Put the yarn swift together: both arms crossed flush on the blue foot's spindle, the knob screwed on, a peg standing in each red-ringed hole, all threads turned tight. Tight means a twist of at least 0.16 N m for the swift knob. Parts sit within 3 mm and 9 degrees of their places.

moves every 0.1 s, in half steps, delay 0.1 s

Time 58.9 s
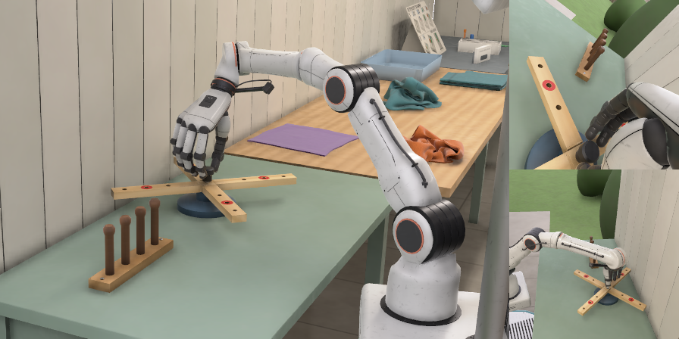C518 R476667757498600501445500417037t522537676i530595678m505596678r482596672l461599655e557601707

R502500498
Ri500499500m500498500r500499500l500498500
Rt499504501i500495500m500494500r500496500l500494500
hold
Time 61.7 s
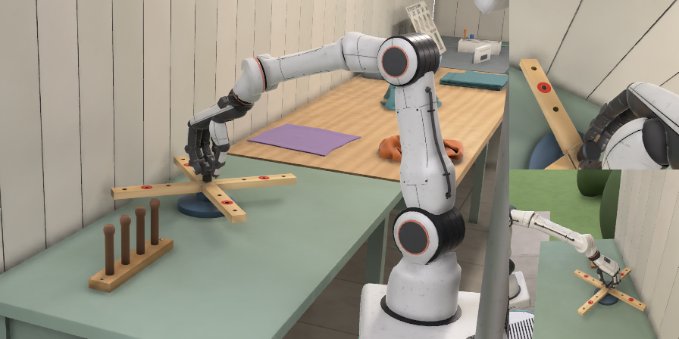C518 R476667757499600499421500562024t520542676i531589678m505586678r482582672l461584655e580579673

R501498496500546498500
R501498496500546498500
R500498498500554498500
R500498498500564498500
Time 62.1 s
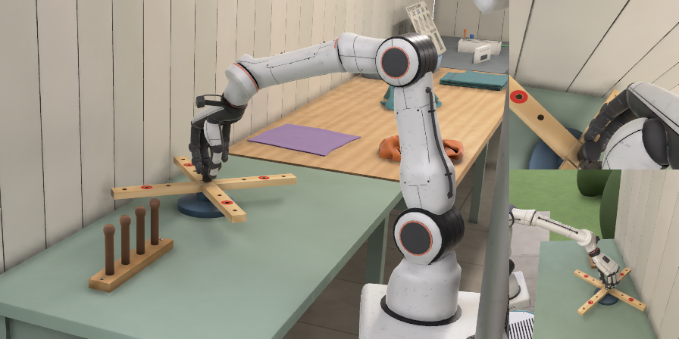C518 R476667757499600499451500587024t521542676i531589678m505586678r482582672l461584655e579578671

R500498498502568498500
R500498498502574498500
R500498498500586498500
R500500498498590498500
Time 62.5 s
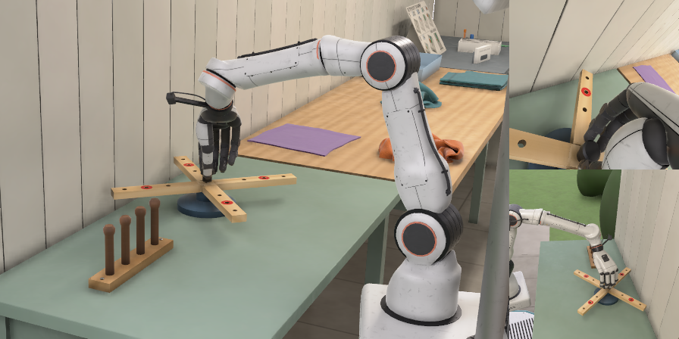C518 R476667757498600500504500600024t521542676i531589678m505586678r482582672l461584655e571581673

R500498498497586496500
R500498498497584496500
R500500498498580498500
R502498498498574498500t504523493i498484495
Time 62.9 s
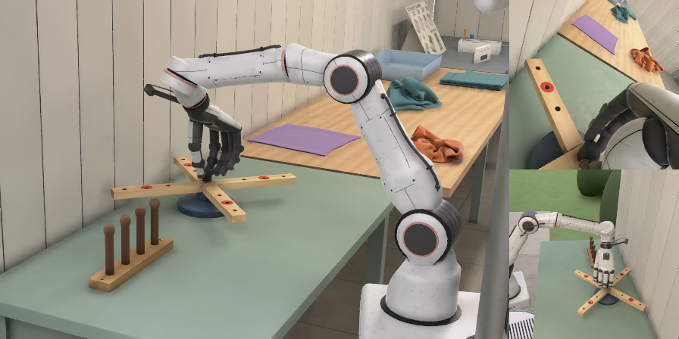C518 R476667758499600501563500578024t521542676i531589678m505586678r482582672l461584655e554590680

R502498500496570499500
R500500498496552499500
R500500498498524500500
R500500498498506500500
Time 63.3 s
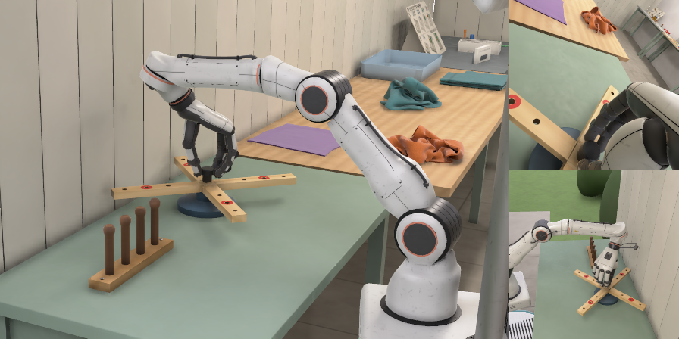C518 R476667758500600501590500543024t522542676i530589678m505586678r482582672l461584655e540602688

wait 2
Rt501512497i500492498m501496498
Rt500499500i500499500m500499500
R502498498500496500500i500501500m500501500r500501500l500501500
R502500498500490500500t500498500i500501500m500501500r500502500l500502500
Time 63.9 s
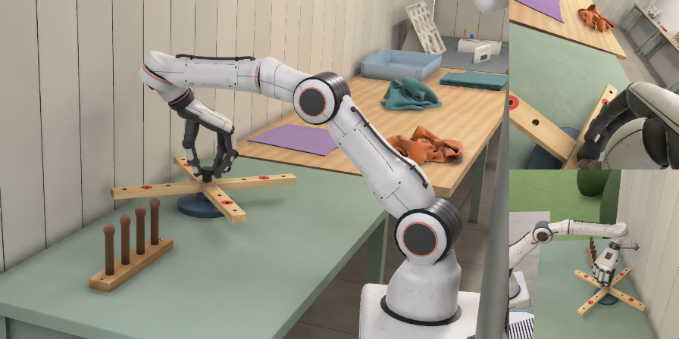C518 R476667758500600500590500543025t522542676i530590678m505587678r482582672l461584655e539604689

R502498498498468500500t500499500i500502500m500502500r500503500l500503500
R502498498500444502500t500498500i500502500m500503500r500504500l500504500
R502496498500432502500t500496500i499505500m500509500r500510500l500509500
R501496496502424502500i500504500m501507500r500511500l501510500
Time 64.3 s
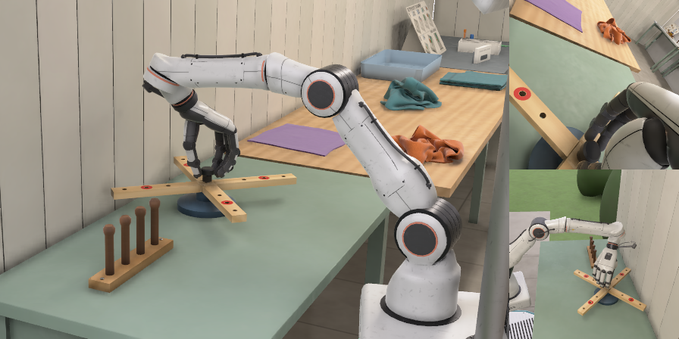C518 R476668758501600499578500563030t522539677i530593678m505589678r482585672l461587655e545597685

R502496498502416502500t500499500i500502500r500509500l500510500
R502494498503412504500
R502494498503412504500
R502496498503412504500
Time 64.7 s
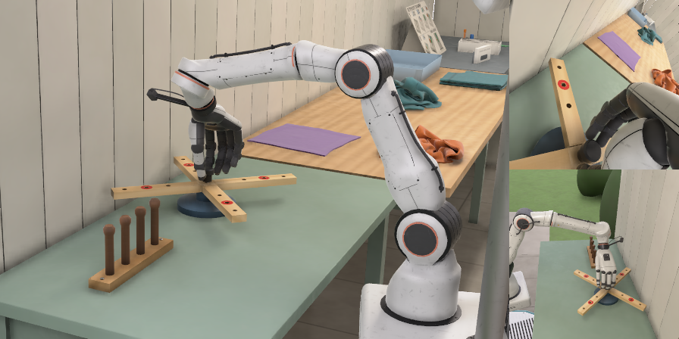C518 R476668758501600499528501596038t522537677i530596678m506596678r482596672l461599656e561585677

R504496497502420502500
R504496497500430502500
R504496497501436504500
R504496501501440504500
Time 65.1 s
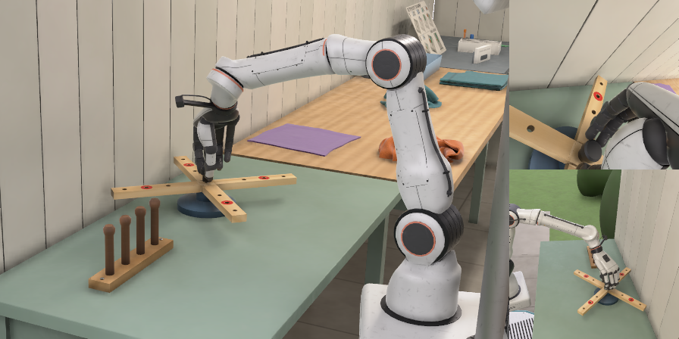C518 R476668757502600499468501595037t522537677i530596678m506596678r482596672l461599655e575580672

R504494501501448504500
R504496501501454504500
R504498499500456502500
R502498500500456502500
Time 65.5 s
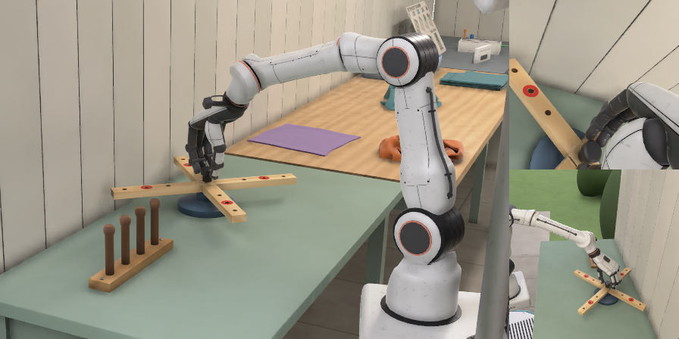C518 R476667757501600500436501577037t522537677i530596678m506596678r482596672l461599655e580578672

R502498502498454502500
R502498502498452502500
R502498502498452502500
R502498500500454502500
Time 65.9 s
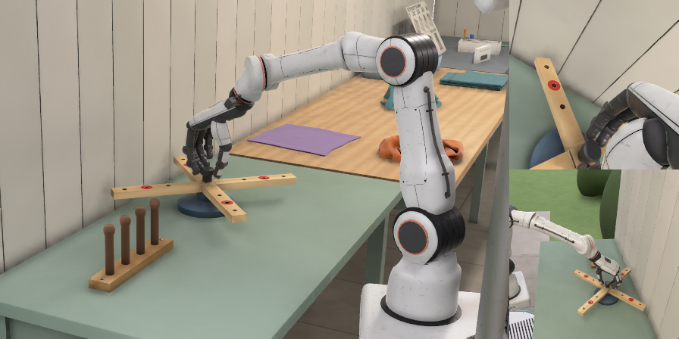C518 R476667757501600500414501551037t522537677i530596678m506596678r482596672l461599655e579579675

R502498500498450502500
R502498500498442502500
R500498500498438500500
R502498500498434500500
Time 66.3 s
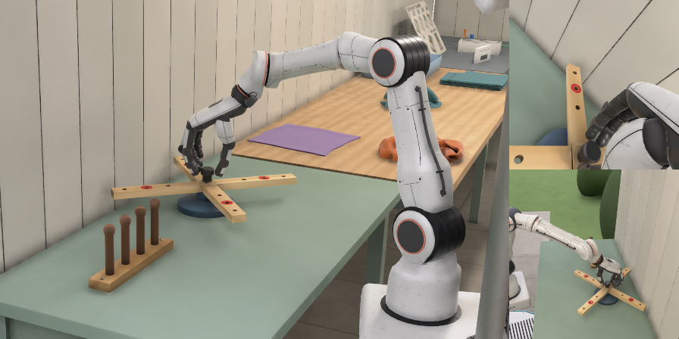C518 R476667757500600501401500510037t522537677i530596678m506596678r482596672l461599655e576581682

R502500502498426500500
R502500502498416500500
R502500500498414498500
R502500500498418498500
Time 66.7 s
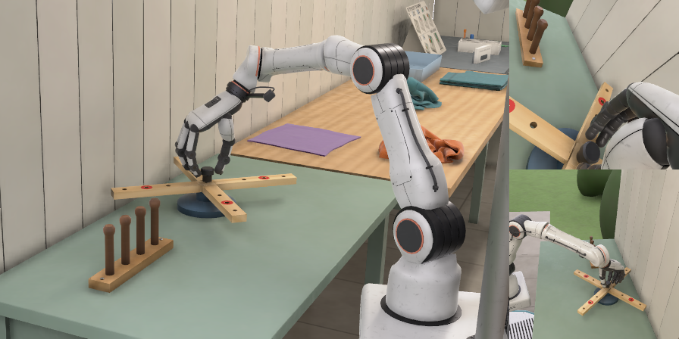C518 R476667757499600501410500456037t522537677i530596678m506596678r482596672l461599655e567589695

R502500500498422498500
R500500500497450496500
R500500498497480496500
hold
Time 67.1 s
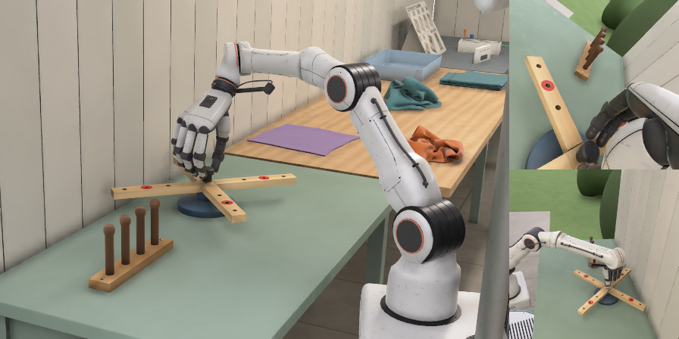C518 R476667757498600501443500418037t522537677i530596678m506596678r482596672l461599655e557601707

hold
hold
hold
Rt500505500i500494500m500495500r500496500l500496500
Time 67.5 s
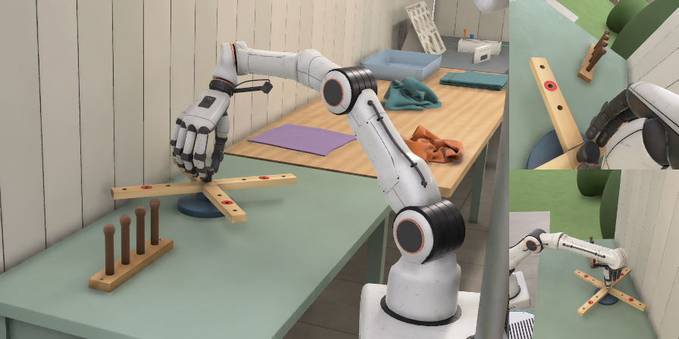C518 R476667757500600500446500416037t522537677i530596678m506596678r482596672l461599655e556603708

Rm500494500l500495500
Rt499505500i500494500m500494500r500496500l500495500
Rt499499500i500493500m500494500r500496500l500494499
Ri500498500m500494500r500496500l500494499
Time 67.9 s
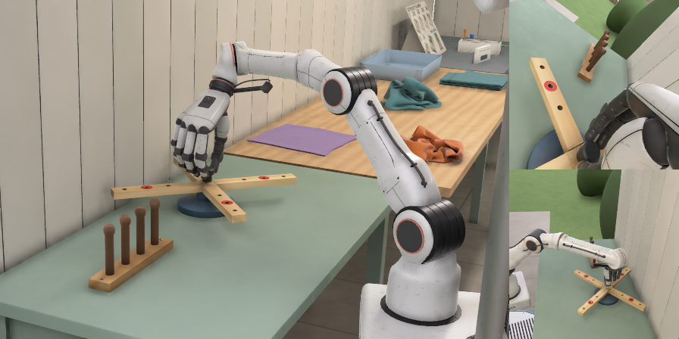C518 R476667757500600500446500416029t522540677i530591679m506590678r482592672l461595656e555603708

Ri500499499m500494499r500496500l500495500
Rt500506499i500495499m500499499r500493500l500493500
Rt501516496i499490497m500498498r500492500
Rt502521495i499487497m500496498
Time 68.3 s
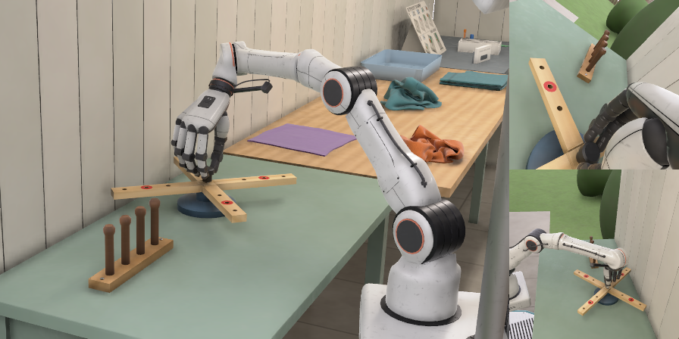C518 R476667757500600500446500416028t521538677i530589678m506586679r482588672l461589655e555603708

hold
R502498498500512500500m500495498
R502498498500542500500i499487496
R502498498500568500500t502520495i499486496m501494498
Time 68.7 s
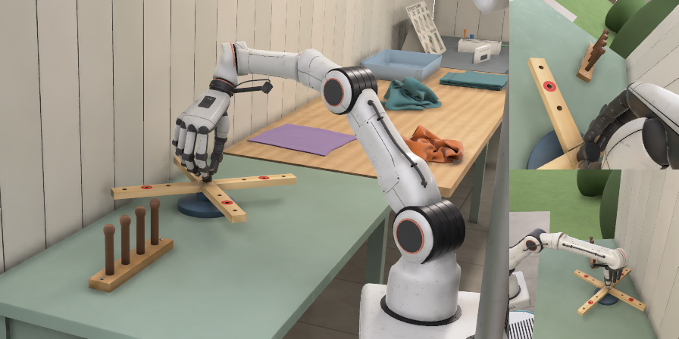C518 R476667757500600500443500418025t521541677i530588679m505587678r482581672l461584655e556602707

R502498498500580502500t502523493i499485495
R502498498500584502500t503525492i499484494m501493497
R502498498502586502500i499484495
R502498498503580504500
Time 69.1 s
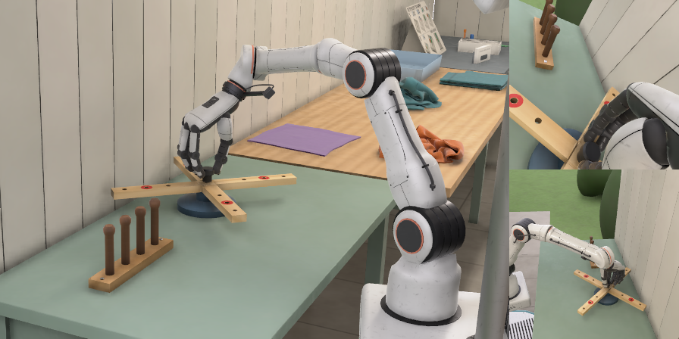C518 R476667757501600498408500460025t520541676i530588679m506587678r482581672l461584655e567589695

R504498497505570503500
R502498498504566501500
R502498498502560500500
R502498498502552500500
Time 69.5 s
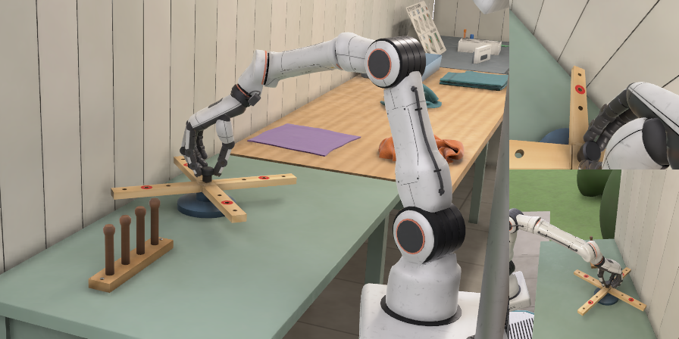C518 R476667757500600499401500515024t520542676i531588679m506587678r482581672l461584655e576581682

R502498498502548500500
R502498498502546500500
R502498498502546498500t505524493
R501498496502546498500
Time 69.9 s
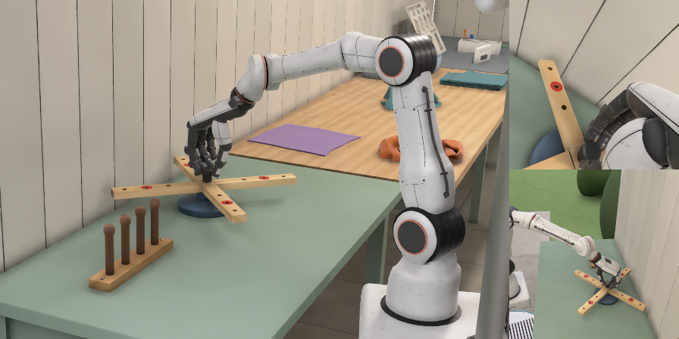C518 R476667757499600498414500550024t520542676i531588679m506587678r482581672l461584655e579579675

R501500496502546498500
R502500498502546498500
R502500498502546498500
R502500498500550498500
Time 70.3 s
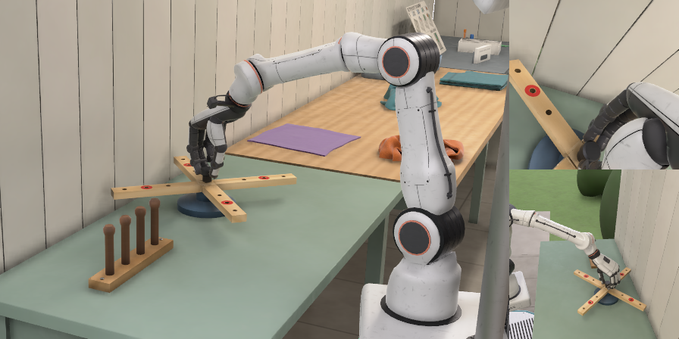C518 R476667757499600499436500577024t521542676i531589679m506587678r482581672l461584655e580578672

R502500498500558498500
R502500498500564498500
R502500498499570496500
R500500498499580496500
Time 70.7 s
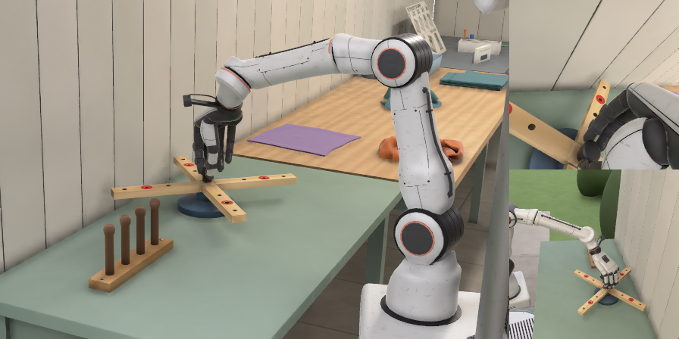C518 R476667757498600499473500596024t521542676i531589679m506587678r482581672l461584655e576579672

R500500498499588496500
R502500498497588496500
R502500498497586496500
R500500498497582496500
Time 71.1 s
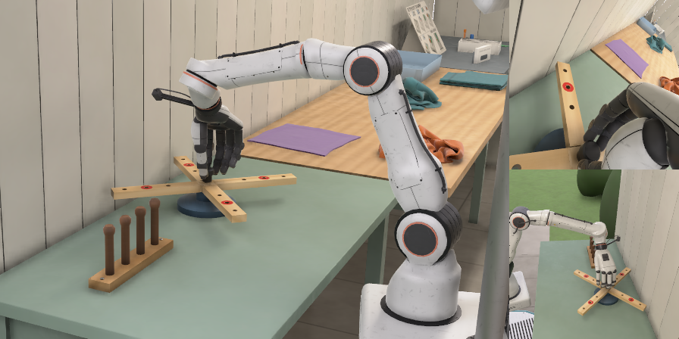C518 R476667758498600500535500594025t522542676i531589679m506587678r482581672l461584655e561585677

R500500498498578498500
R502500498496572499500
R502500498496566499500
R500500498496542499500
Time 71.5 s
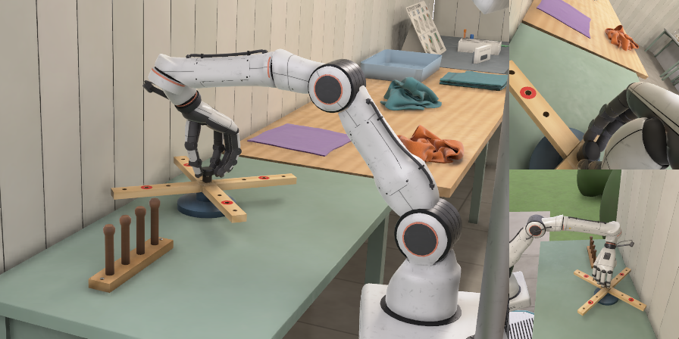C518 R476667758499600501577500564024t522542676i531589679m506587678r482581672l461584655e545597685

hold
R502500498498502500500t504523493i498482494
hold
hold
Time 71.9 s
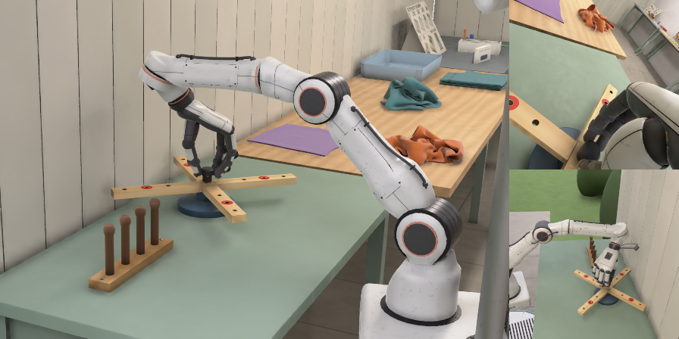C518 R476667758500600500590500543024t522542676i531589679m506587678r482581672l461584655e539603689

Rt502519495i499486496m500494498
Rt501507498i500495498m500498499
R501500496500496500500t500499500i500501500m500501500
R501500496500490500500t500499500i500501500r500502500l500502500
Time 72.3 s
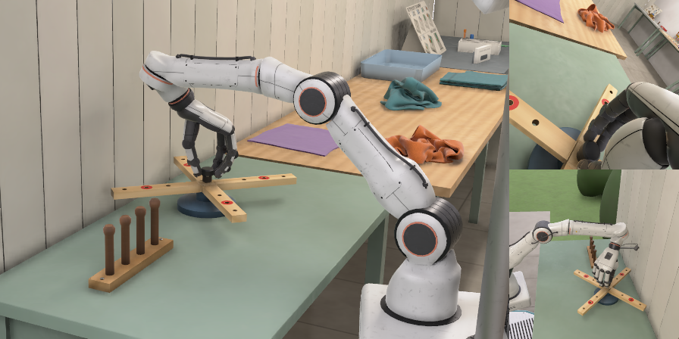C518 R476667758500600500590500543026t522541676i531589679m506587678r482581672l461584655e539603689

R502498498500468500500t500498500i500502500m500502500r500503500l500503500
R502498500500444502500t500498500i500501500m500503500r500504500l500504500
R502496498500432502500t500495500i500505500m500507500r500506500l500506500
R501496496500424502500t499496500i499506499r500511500l500511500
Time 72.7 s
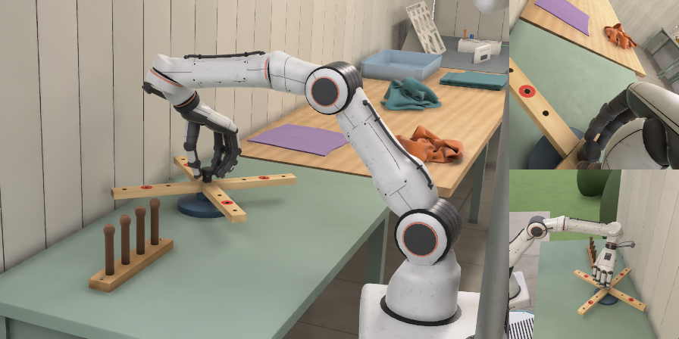C518 R476668758501600499578500563030t522539676i531592679m506589678r482584672l461587655e545597685

R500496498502416502500t499499500i499504499r500511500l500511500
R502494498503412504500i499501499l500507500
R504494497503412504500i500499500
R504494497503412504500
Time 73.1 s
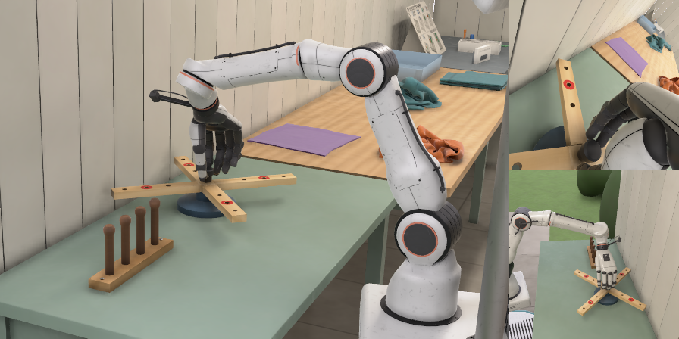C518 R476668757501600499528501596038t522536677i530597678m506595678r482595672l461599655e561585677

R502494500503420504500
R502494500501430504500
R504496499501434504500
R504496499503440504500
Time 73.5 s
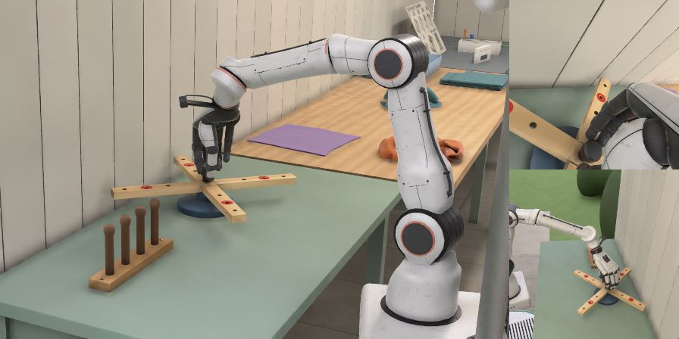C518 R476668757501600499463502593037t521537677i530596678m506595678r482596672l461599655e575580672

R504496499503448504500
R502496502501454504500
R502496502498456502500
R502496502500454502500
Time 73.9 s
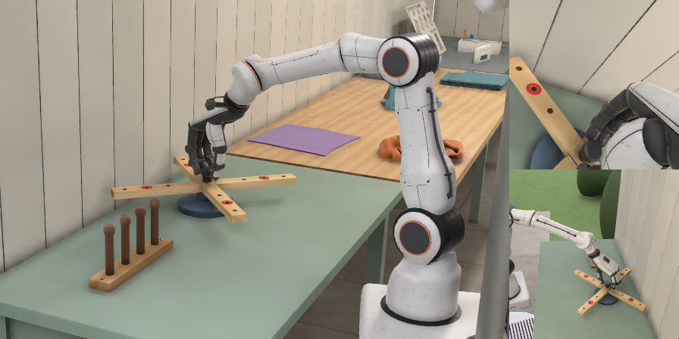C518 R476668757501600500430501571037t521537677i530596678m506595678r482596672l461599655e579578672

R502496502500454502500
R502498502498454502500
R502498500498452502500
R502498500498452502500
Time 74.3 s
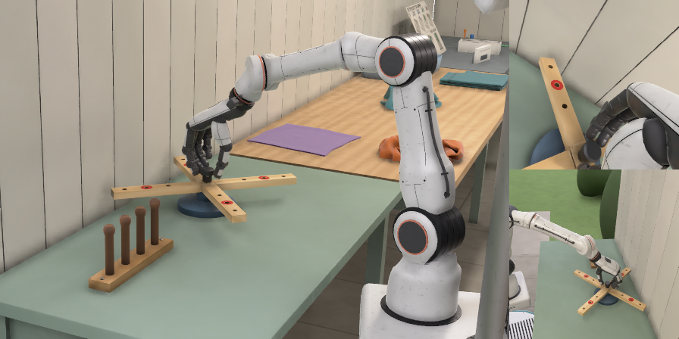C518 R476668757501600500410501543037t521537677i530596678m506595678r482596672l461599655e579579675

R502496500498450502500
R502498502498444502500
R502498502500438502500
R502498502498434502500
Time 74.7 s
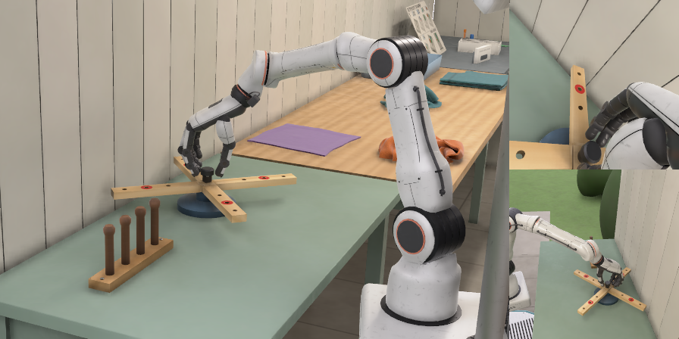C518 R476667757500600501400500504037t521537677i530596678m506595678r482596672l461599655e576581682

R502498500498426500500
R502500502498416498500
R502500502498414498500
R502500502498418498500
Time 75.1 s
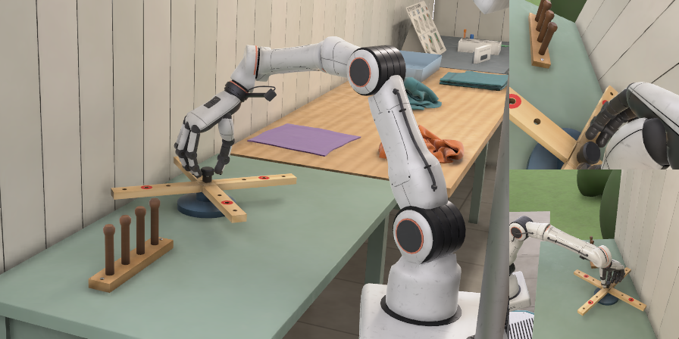C518 R476667757499600501414500449037t521537677i530596678m506595678r482596672l461599655e568589695

R502500500498424498500
R500500500498450498500
R500500498497480496500
hold
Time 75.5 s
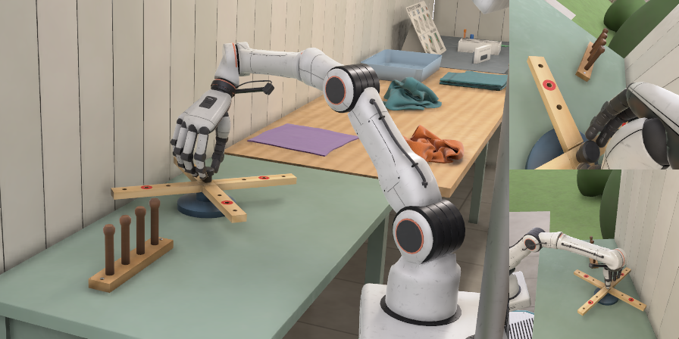C518 R476667757498600501444500417037t521537677i530596678m506595678r482596672l461599655e557601707

hold
hold
hold
Rt500504500i500495500m500495500r500496500l500496500
Rt500505500l500495500
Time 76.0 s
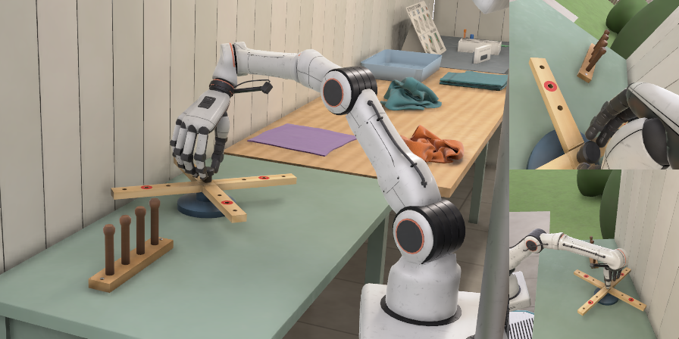C518 R476668757500600500446500416037t521537677i530596678m506595678r482596672l461599655e556603708

Rt500505500i500494500m500495500r500496500
Rt500499500i500494500m500495500r500496500l500495500
Ri500494500m500495500r500496500l500495500
Ri500500499m500495500r500496500l500495500
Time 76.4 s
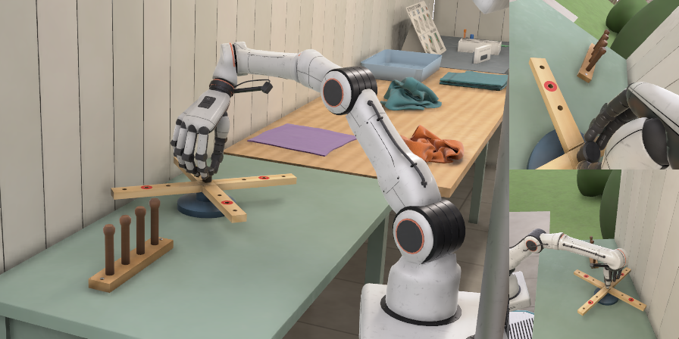C518 R476667757500600500446500416029t521540677i530590679m506589678r482591672l461593655e556603708

Rt500504499i499497499m500499499r500494500l500494500
Rt501515497i499492498m500498499r500493500l500495500
Rt501520495i499488497m500497498
Rm500496498
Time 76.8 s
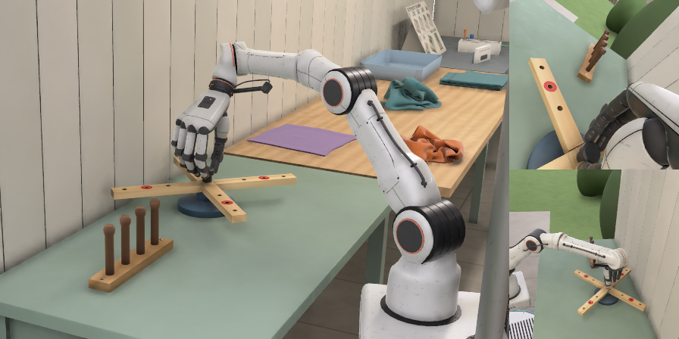C518 R476668757500600500446500416028t521539676i530589678m506587678r482586672l461587655e555603708

R502498500500512500500i500488497m500494498l500499500
R502498498500542500500
R502498498500566502500t502518495i499487496
R502498498500580502500t503521494i498486495m501494497
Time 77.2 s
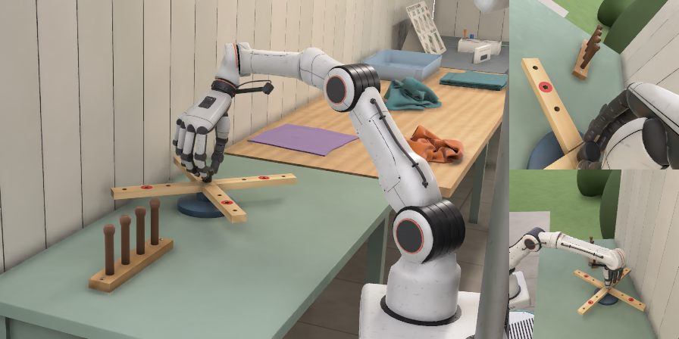C518 R476668757501600499435500424025t521541676i531588679m505587678r482582672l461584655e558599705

R502498498502586502500t503524493i498485495m501493497
R502498498502586502500t503525493i499484495
R502498498502578502500
R502498498502572502500t504524493
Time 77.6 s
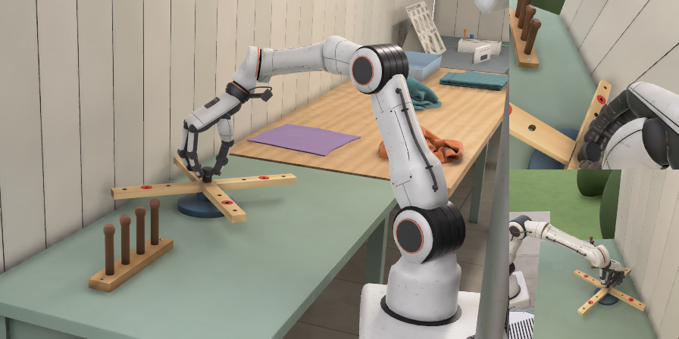C518 R476668757501600498403501476024t520542676i530588678m506587678r482582672l461584655e570586691

R502498498504566501500
R504498497504560501500
R504498497502552500500
R502498498502548500500
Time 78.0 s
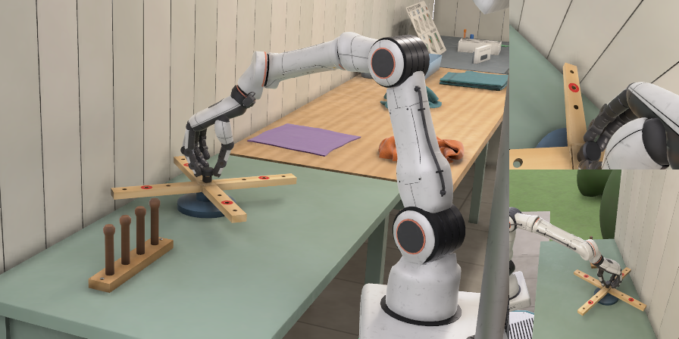C518 R476668757500600499403500525024t521542676i531588679m506587678r482582672l461584655e577580679

R502500498502548500500
R502500498502546500500
R502500498502546498500
R502500498502546498500
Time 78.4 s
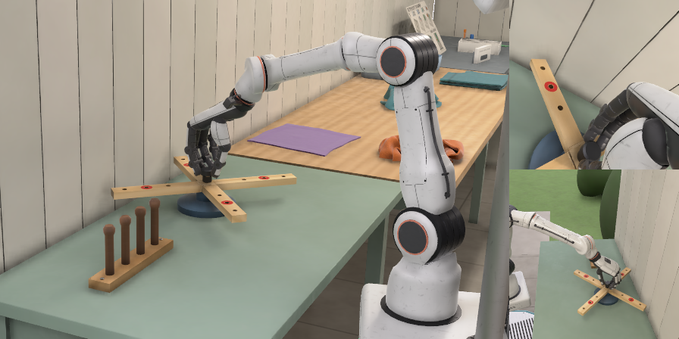C518 R476668757499600499416500554024t521542676i531589679m506587678r482582672l461584655e580579674

R502500498502546498500
R502500498502546498500
R502500498500550498500
R502500498500558498500
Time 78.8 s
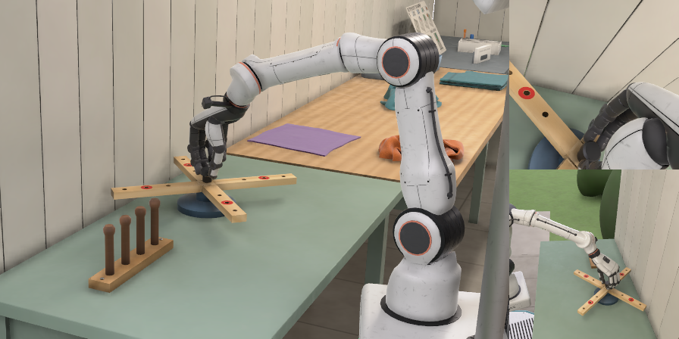C518 R476667757499600499443500582024t521542676i531589679m506587678r482582672l461584655e579578671

R502500498500564498500
R502500498499568496500
R502500498499576496500
R502500498499586496500
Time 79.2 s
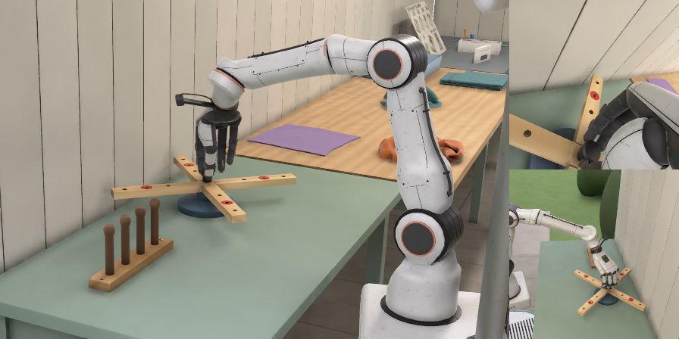C518 R476667757498600499479500598024t521542676i531589679m506587678r482582672l461584655e573580673

R502500498499590496500
R502500498497588496500
R502500498498586498500
R502500498498578498500
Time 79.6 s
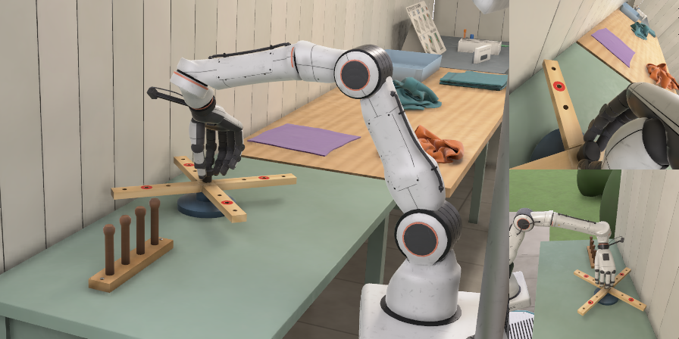C518 R476667758499600501549500587024t522542676i531589679m506587678r482582672l461584655e556588679

R502500498496572499500
R502500498496566499500
R502500498496542499500
R501500496498516498500
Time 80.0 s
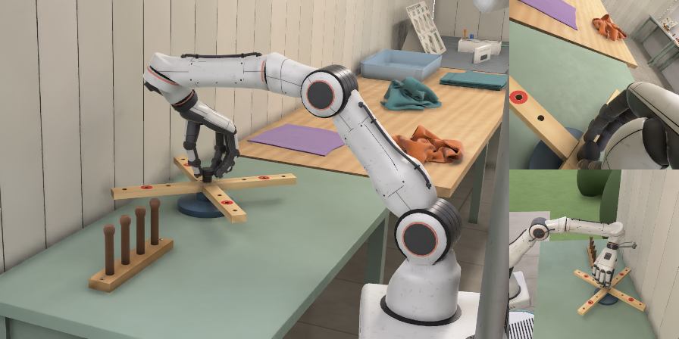C518 R476667758499600501584500553024t522542676i531589679m506587678r482582672l461584655e541601688

R501500496498502500500
hold
hold
Rt503519495i498486496m500494498
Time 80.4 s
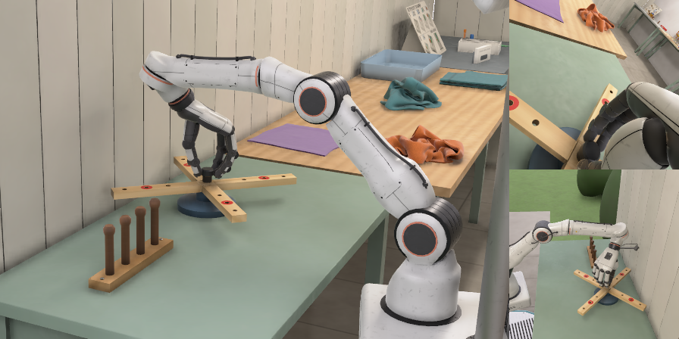C518 R476667758500600500591500542024t522542676i531589679m506587678r482582672l461584655e539603689

Rt501507498i499495498m500498499
R501500496500496500500t500499500i500501500m500501500
R501500496500490500500r500502500l500502500
R502500498498466500500t499498500i500501500m500502500r500503500l500503500
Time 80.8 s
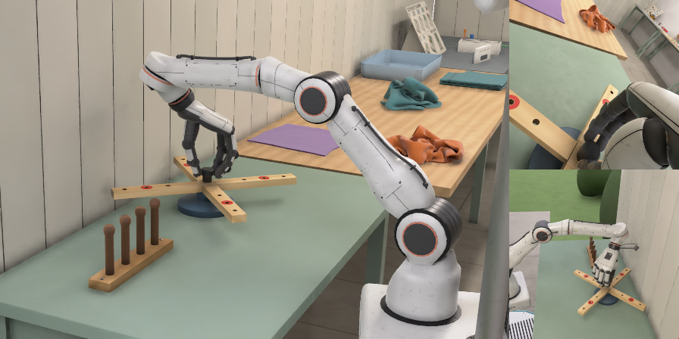C518 R476667758500600500590500544027t523541676i531590679m506588678r482582672l461584655e540603689

R502500498500442500500t499498500i500502500m500503500r500504500l500503500
R502496498500428502500t499495500i500505500m500507500r500506500l500506500
R501496496502420502500t499495500i500506499r500512500l500511500
R502496498502414502500t499498500i499503499l500511500
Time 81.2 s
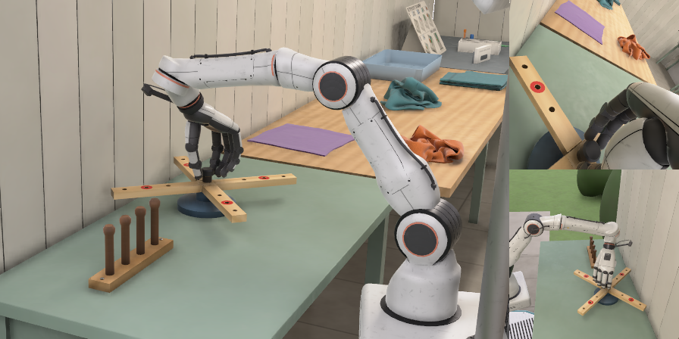C518 R476668758501600499563500578035t522537677i531594679m506593678r482587672l461590655e549594683

R501496496503412504500t500501500
R502494498501412504500t500502500
R501496496501412504500
R504496497503422504500i500499500
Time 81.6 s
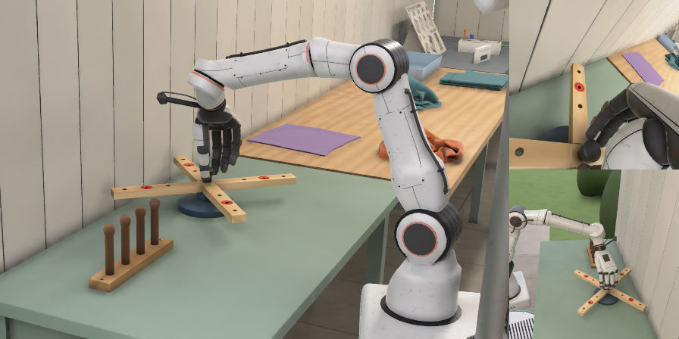C518 R476668757501600499510501600038t521536677i530596678m506595678r482596672l461599655e566583675

R504496497503430504500
R502496498501434504500
R502496500501440504500
R504496501501450504500
